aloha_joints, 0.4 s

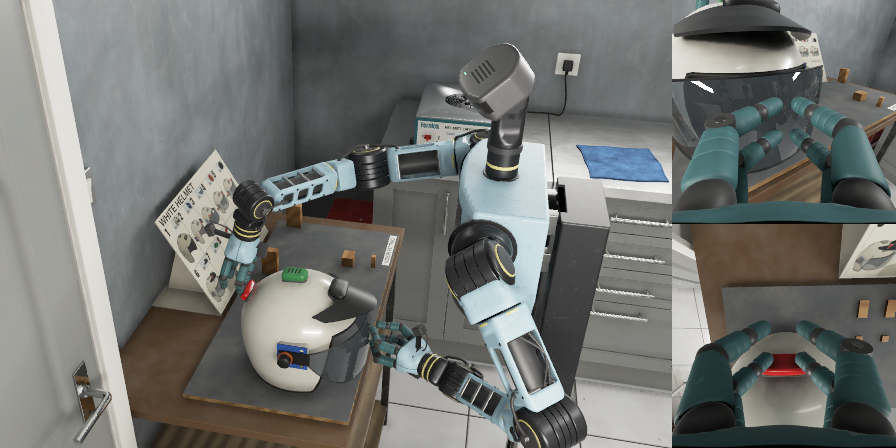R joints 78 0 -76 55 -119 85 -36, 599 20 225, 24 0 -97, -1 -100 0, 24, tips 19 -20 131, 19 20 131, -19 20 131, -19 -20 131. L joints -40 31 -44 115 -140 -33 -135, 272 27 135, 86 -51 0, -51 -86 0, 7, tips 19 14 131, 19 -9 129, -19 -9 129, -19 14 131. Torso joints 831. Base. Camera 99 1280 1189, 18 -84 -52, -98 -21 1
[-0.697, 0.542, -0.760, 2.012, -2.445, -0.574, -2.350, 0.06, 0.019, 0.014, 0.131, 0.019, -0.009, 0.129, -0.019, -0.009, 0.129, -0.019, 0.014, 0.131, 1.356, -0.002, -1.329, 0.961, -2.082, 1.489, -0.635, 0.21, 0.019, -0.020, 0.131, 0.019, 0.020, 0.131, -0.019, 0.020, 0.131, -0.019, -0.020, 0.131, 0.831, 0.000, 0.000, 0.000]

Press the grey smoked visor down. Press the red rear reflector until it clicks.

[-0.684, 0.534, -0.754, 2.013, -2.439, -0.559, -2.350, 0.15, 0.019, 0.014, 0.131, 0.019, -0.019, 0.133, -0.019, -0.020, 0.133, -0.019, 0.014, 0.131, 1.344, 0.006, -1.334, 0.985, -2.077, 1.497, -0.625, 0.21, 0.019, -0.020, 0.131, 0.019, 0.020, 0.131, -0.019, 0.020, 0.131, -0.019, -0.021, 0.131, 0.830, 0.000, 0.000, 0.000]
